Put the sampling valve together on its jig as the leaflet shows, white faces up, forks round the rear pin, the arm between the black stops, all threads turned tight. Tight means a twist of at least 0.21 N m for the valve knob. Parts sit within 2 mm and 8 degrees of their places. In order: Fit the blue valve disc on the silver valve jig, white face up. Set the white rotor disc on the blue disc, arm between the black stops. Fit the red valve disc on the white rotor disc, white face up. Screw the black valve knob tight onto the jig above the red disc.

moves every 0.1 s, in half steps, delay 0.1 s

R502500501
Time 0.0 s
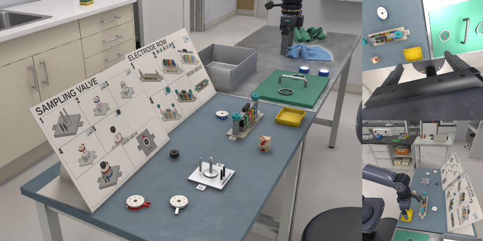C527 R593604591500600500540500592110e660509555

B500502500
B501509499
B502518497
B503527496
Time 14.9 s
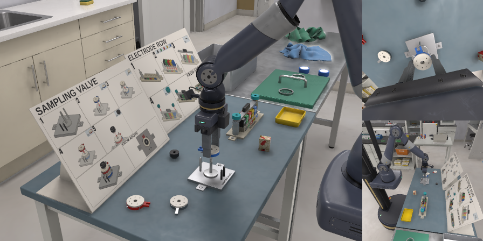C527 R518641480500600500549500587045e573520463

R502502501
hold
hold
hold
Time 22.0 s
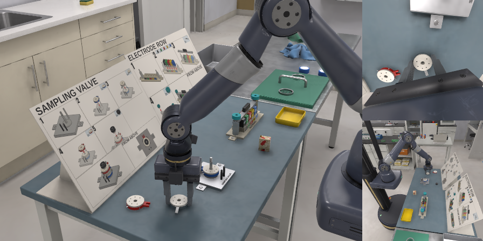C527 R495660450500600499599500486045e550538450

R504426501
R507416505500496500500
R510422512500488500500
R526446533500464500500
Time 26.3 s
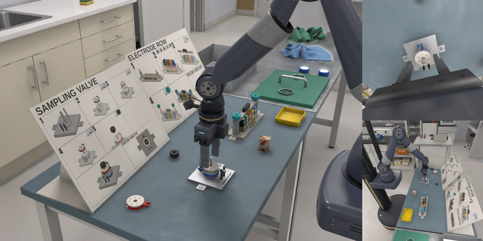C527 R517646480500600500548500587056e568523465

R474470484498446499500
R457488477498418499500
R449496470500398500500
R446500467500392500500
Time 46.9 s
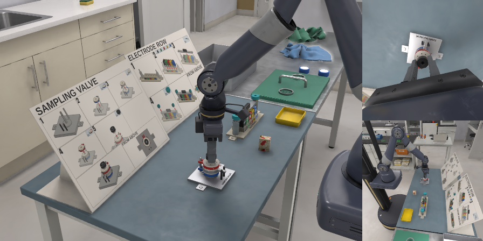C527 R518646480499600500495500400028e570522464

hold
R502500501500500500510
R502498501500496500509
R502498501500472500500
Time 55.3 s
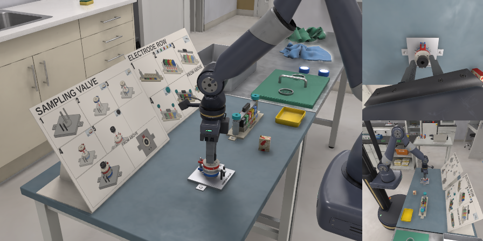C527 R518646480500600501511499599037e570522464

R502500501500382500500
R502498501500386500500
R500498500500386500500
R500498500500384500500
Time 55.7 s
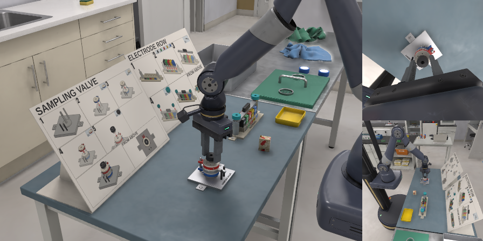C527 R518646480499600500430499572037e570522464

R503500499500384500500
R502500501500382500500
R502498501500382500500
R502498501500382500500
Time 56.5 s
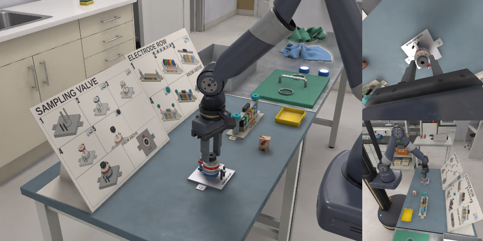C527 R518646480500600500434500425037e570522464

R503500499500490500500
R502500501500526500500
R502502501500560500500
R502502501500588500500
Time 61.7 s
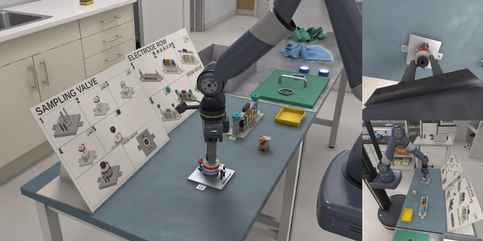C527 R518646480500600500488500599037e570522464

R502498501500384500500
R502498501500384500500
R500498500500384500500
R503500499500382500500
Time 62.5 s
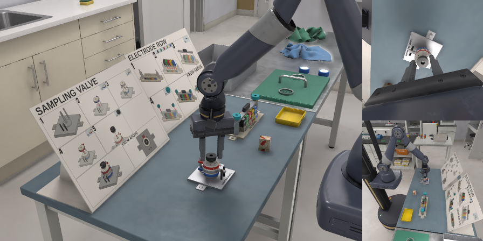C527 R518646480500600501404500472037e570522464

R502500501500404500500
R502498501500426500479
R502500501500458500500
R502502501500490500500
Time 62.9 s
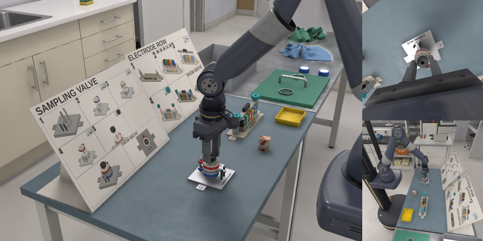C527 R518646480500600501441501419030e570522464

R502502501500528500500
R502502501500560500500
R502502501499588502500
R502502501499608502500
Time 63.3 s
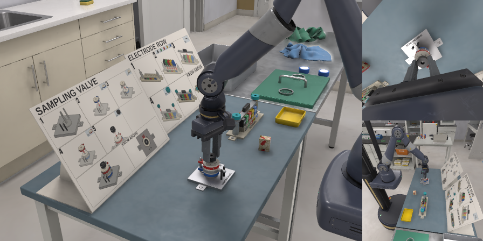C527 R518646480500600501422500438028e570522464

R502502501500616500500
R502502501500618500500
R502502501500620500500
R502502501500618500500
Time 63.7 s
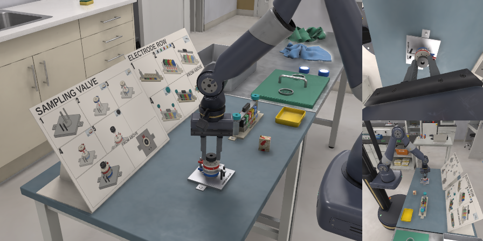C527 R518646480500600500402500517028e570522464

R502502501500620500500
R502502501502620501500
R502502501502622501500
R502502501500622500500
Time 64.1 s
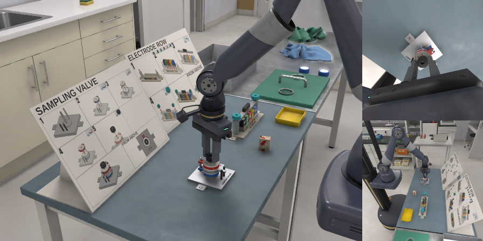C527 R518646480500600500450500586028e570522464

R502502501500620500500
R502502501502620501500
R502502501502620501500
R503502499500618500500
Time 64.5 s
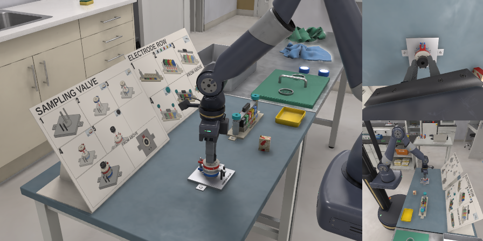C527 R518647480500600500534500594028e570523464

R503502499500620500500
R503502499500618500500
R503502499500618500500
R503502499500618500500
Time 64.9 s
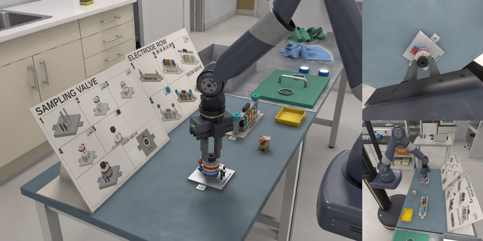C527 R518647480500600500594500534028e570522464

R503502499500618500500
R503502499500618500500
R503502499500620500500
R503502499502618501500
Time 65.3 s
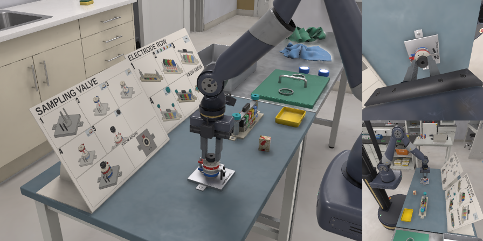C527 R518647480500600500587500450028e570522464

R503502499502620501500
R500502500500616500500
R500502500500600500500
R500502500500576500500
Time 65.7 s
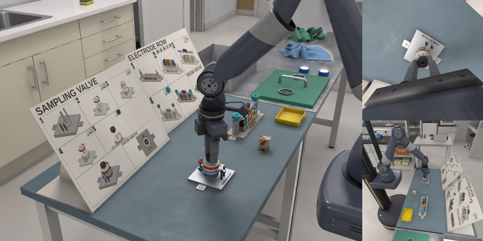C527 R518647480500600500520500402028e570522464

R500502500500544500500
R500502500500518500500
hold
hold
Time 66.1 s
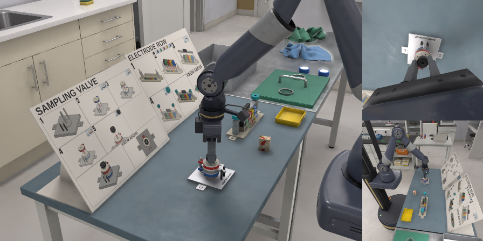C527 R518647480500600500493500400028e570523464

R500500500500502500510
R500500500500496500509
R502498501500472500500
R502498501500442500500
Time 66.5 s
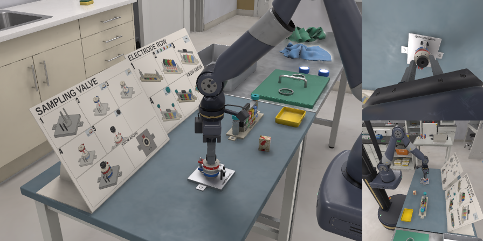C527 R518647480500600500497500400037e569523464

R502498501500414500500
R503500499500394500500
R503500499500386500500
R502498501500384500500
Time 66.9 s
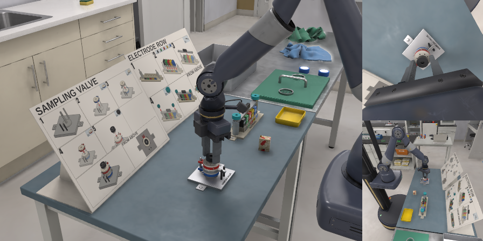C527 R518647480500600500560500420037e569523464

R502498501500382500500
R502498501500382500500
R502500501498382499500
R502500501498384499500
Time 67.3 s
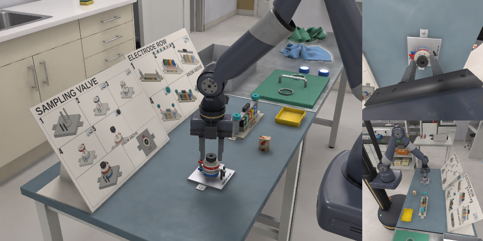C527 R518647480500600501600500495037e570522464

R502500501500384500500
R502498501500384500500
R502498501500384500500
R502498501498386499500
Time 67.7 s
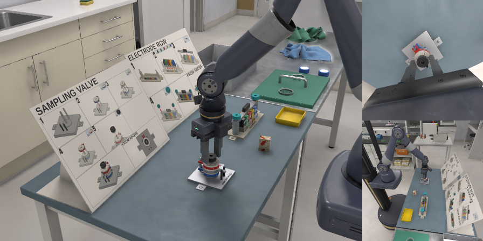C527 R518647480500600501568500574037e570522464

R502500501498404499500
R500500500500424500479
R500500500500458500500
R502500501500490500500
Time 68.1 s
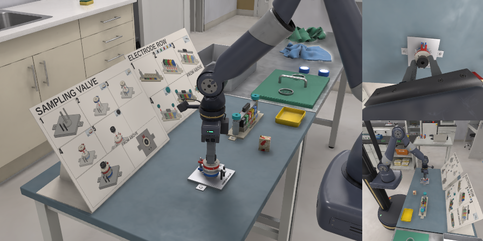C527 R518647480500600500510500600029e569523464

R502500501500528500500
R502500501500560500500
R502500501500588500500
R502500501502606501500
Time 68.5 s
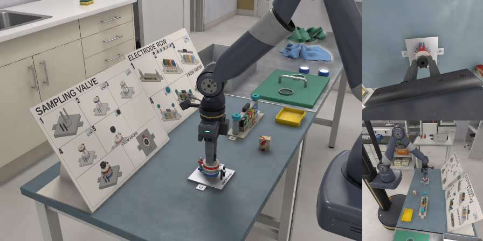C527 R518647480500600500537500593028e569523464

R502500501502614501500
R502500501500618500500
R502500501500618500500
R502500501500618500500
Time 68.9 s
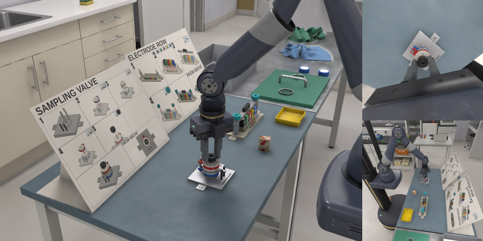C527 R518647480500600500595500533028e569523464

R502500501500616500500
R502500501500612500500
R502500501500598500500
R502500501500582500500
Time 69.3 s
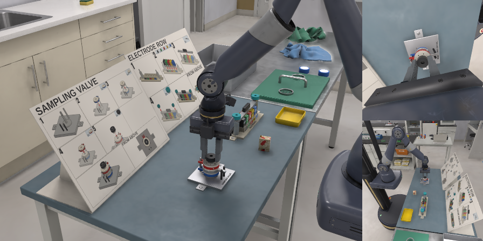C527 R518647480500600500587500451028e569523464

R502500501500562500500
R502500501500548500500
R502500501500536500500
R502500501500526500500
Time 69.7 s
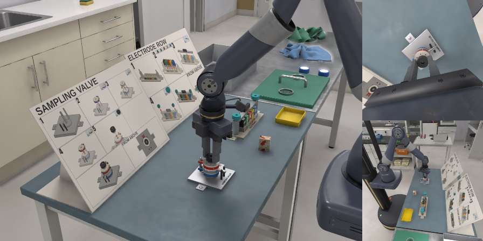C527 R518647480500600500559500419028e569523464

R502500501500516500500
hold
hold
R502500501500502500532
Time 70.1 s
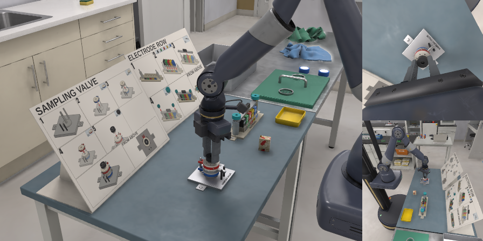C527 R518647480500600500552500415028e569523464

R502496501
R502486501
R503472499
R504448500
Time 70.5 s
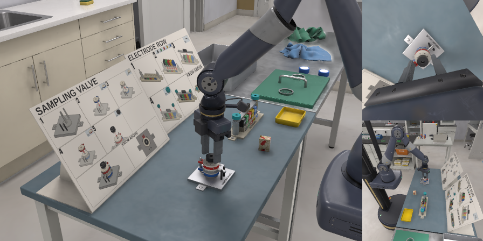C527 R518645480500600500551500414050e570522464

R510424497
R524412492
R537418488
R531440491501500498500
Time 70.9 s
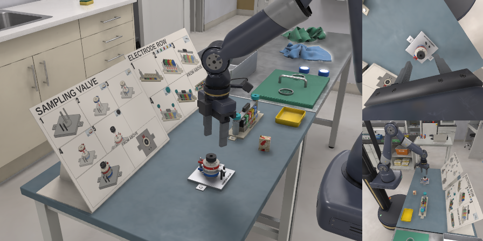C527 R521629479499600500551501414060e581516461

R522464493
R510484495
hold
hold
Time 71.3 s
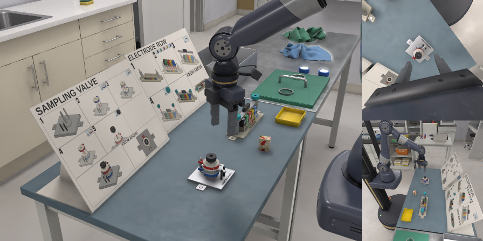C527 R525622477500600501551500414060e589512458

hold
hold
hold
hold
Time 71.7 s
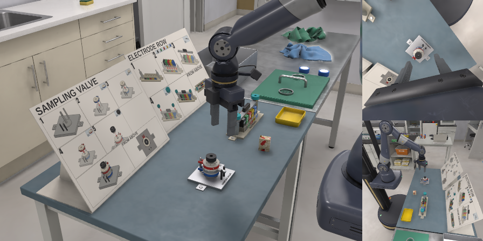C527 R525622477500600500551500414060e589512458

hold
hold
hold
hold
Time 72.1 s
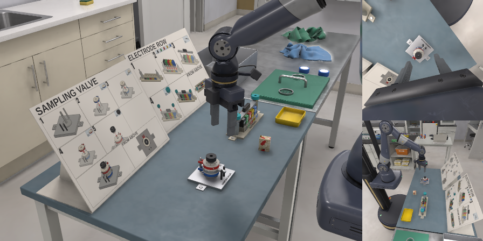C527 R525622477500600500551500414060e589512458

done
